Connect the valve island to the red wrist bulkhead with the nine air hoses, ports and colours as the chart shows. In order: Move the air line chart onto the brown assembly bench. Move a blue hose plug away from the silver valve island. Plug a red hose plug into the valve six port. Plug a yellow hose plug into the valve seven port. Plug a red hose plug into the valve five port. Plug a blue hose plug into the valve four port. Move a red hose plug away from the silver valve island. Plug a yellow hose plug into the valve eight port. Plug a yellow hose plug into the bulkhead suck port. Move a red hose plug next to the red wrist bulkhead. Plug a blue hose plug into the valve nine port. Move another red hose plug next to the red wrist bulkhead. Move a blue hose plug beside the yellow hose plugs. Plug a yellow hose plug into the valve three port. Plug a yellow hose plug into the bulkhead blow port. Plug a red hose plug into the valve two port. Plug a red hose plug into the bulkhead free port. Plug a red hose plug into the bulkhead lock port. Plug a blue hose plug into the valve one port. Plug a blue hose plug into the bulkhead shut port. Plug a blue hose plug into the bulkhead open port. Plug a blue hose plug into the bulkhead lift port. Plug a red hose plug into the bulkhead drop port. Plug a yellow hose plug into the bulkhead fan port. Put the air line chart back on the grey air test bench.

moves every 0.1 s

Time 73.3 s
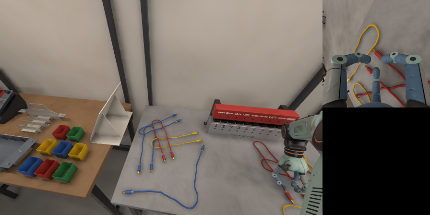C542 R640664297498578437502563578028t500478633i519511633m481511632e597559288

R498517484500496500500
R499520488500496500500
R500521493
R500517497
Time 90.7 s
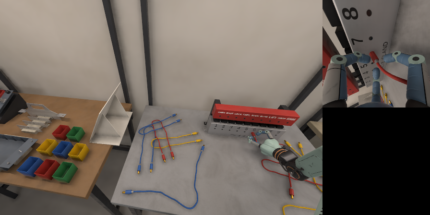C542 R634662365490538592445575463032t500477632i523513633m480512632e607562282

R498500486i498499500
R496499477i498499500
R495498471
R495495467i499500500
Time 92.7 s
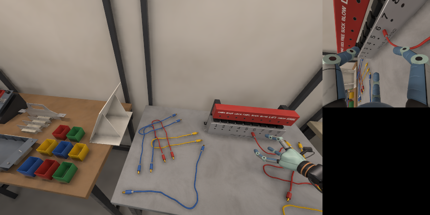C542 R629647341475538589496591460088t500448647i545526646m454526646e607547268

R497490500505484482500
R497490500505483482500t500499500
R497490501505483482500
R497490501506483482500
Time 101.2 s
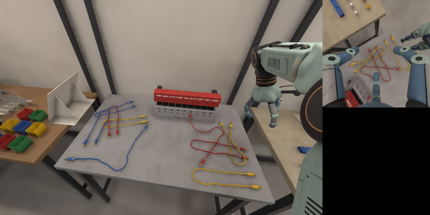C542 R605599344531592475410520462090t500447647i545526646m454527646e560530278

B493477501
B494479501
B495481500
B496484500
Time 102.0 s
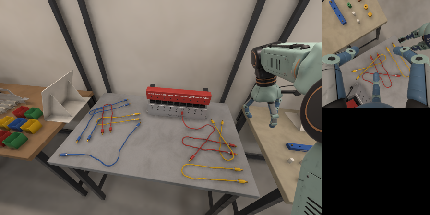C542 R605599344531592475410520462090t500447647i545526646m454527646e562530278

hold
hold
hold
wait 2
R500503500
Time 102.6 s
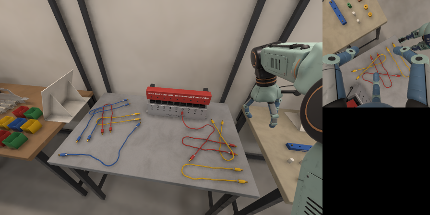C542 R605599344531591475410520462090t500447647i545526646m454527646e562530277

R500508499e500509500
R500514499e500518499
R500518498e500525500
R500517498500500500500e500526499
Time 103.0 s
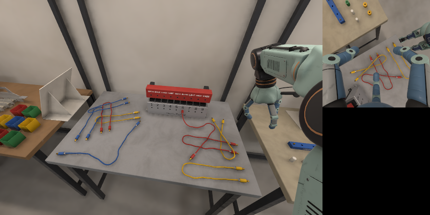C542 R605600343531591474410520462090t500447647i545526646m454527646e562531277

R500523500e500527500
R500526502e500527500
R500522501e500525500
R500518500e500523499
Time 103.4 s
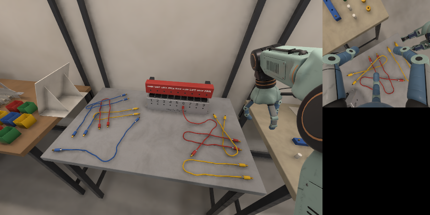C542 R605601343531591474410520462090t500447647i545526646m454527646e562533276

R500518500e500522499
R500520501e500521500
R500519501e500520500
R500520501e500520500
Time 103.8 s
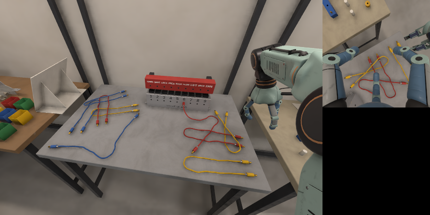C542 R605600342531591474410520462090t500447647i545526646m454527646e562534276

R500520500e500520500
R500520500e500519500
R500517500e500518499
R500519501e500519500
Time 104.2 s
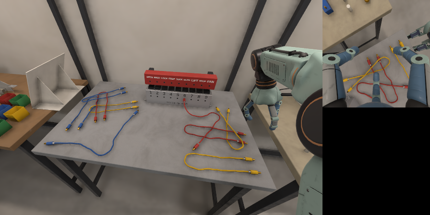C542 R605601342531591474410520462090t500447647i545526646m454527646e562534275

R500521501e500519500
R500521500e500518500
R500518500e500518500
R500519501e500519500
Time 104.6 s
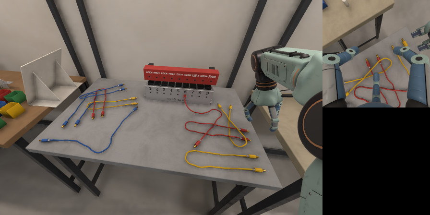C542 R605601340531591474410520462090t500447647i545526646m454527646e561534274

R500520501e500519500
R500519500e500518500
R500518500e500518500
R500519500e500518500
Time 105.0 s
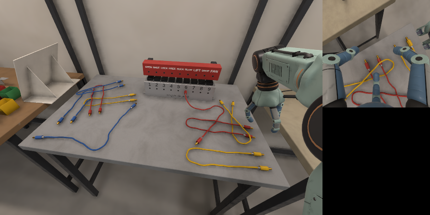C542 R605600338531591474410520462090t500447647i545526646m454527646e561533272

R500518500e499517500
R500517500e499517499
R500514500e499517499
R500509499e499513498
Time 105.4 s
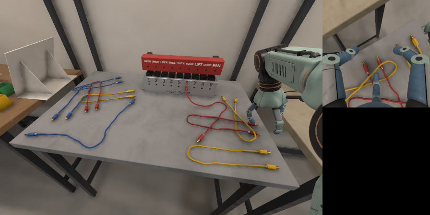C542 R604599336531591474410520462090t500447647i545526646m454527646e560533269

Re499506498
hold
R500501500500500500500
hold
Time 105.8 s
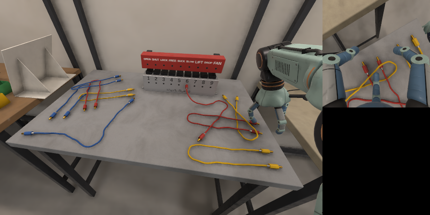C542 R604597334531591474410520462090t500447647i545526646m454527646e560531268

hold
R496492499
R492484498
R494488498501501500500
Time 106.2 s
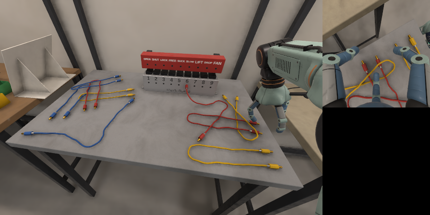C542 R602594334531591474410520462090t500447647i545526646m454527646e559530267

R498496500
hold
hold
hold
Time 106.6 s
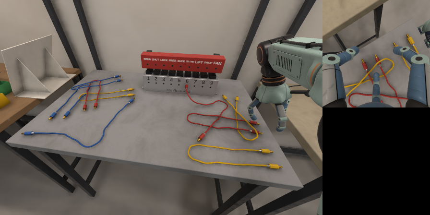C542 R602592334531592475409521463090t500447647i545526646m454527646e559529266

R497511502
R493522505
R491525507
R492524506
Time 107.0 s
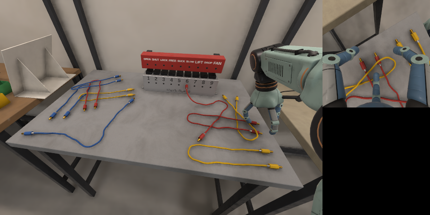C542 R599600336531592474409521463090t500447647i545526646m454527646e558531268

R496520504
R499515501
R501508500
R503504499
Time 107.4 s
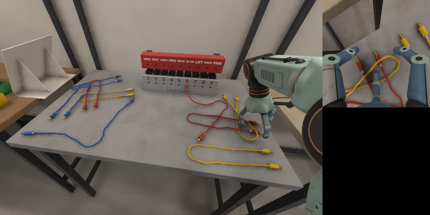C542 R598606337531592475409521463090t500447647i545526646m454527646e559532270

R508503498
R512501498
R516500497
R520500496
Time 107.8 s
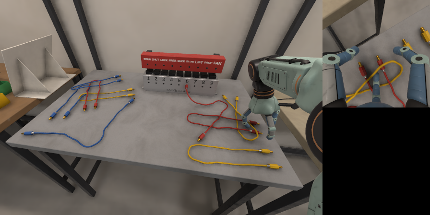C542 R603607336531592475409520463090t500447647i545526646m454527646e560532270

R522500495
R521500495
R520500496m501500501
R519500496
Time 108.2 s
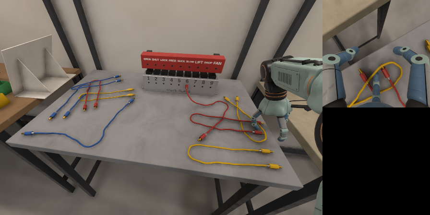C542 R613607333531592475409520463090t500447647i545526646m454527646e563533270

R515500497m501499501
R512500497
Rm500499500
R502500500
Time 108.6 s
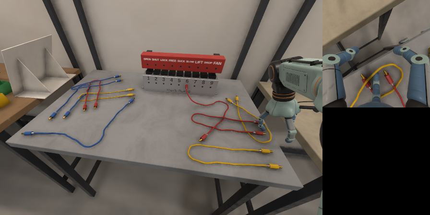C542 R617607332531592475409520463090t500447647i545526646m454527647e565533269

hold
hold
hold
hold
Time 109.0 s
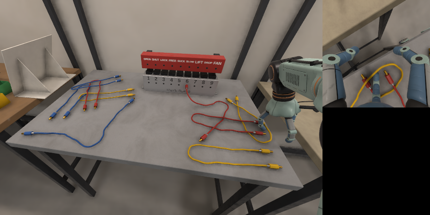C542 R618607332531592475409521463090t500447647i545526646m454527647e565533270

hold
hold
hold
hold
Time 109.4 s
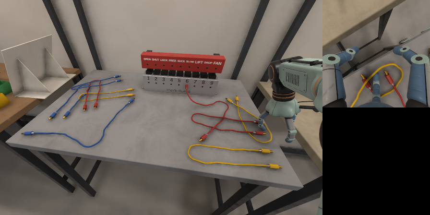C542 R618607332531592475409521463090t500447647i545526646m454527647e565533270

hold
hold
hold
hold
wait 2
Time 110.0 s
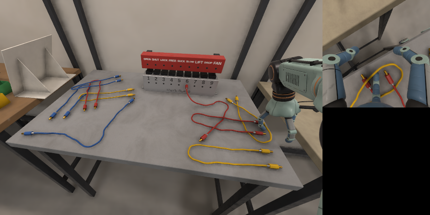C542 R618607332531592475409521463090t500447647i545526646m454527647e565533270

hold
R505500501
R509500503
R511500505
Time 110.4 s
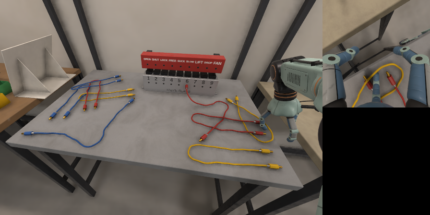C542 R620607333531592475409520463090t500447647i545526646m454527647e566534270

R511500506
R508501504
R504500503
hold
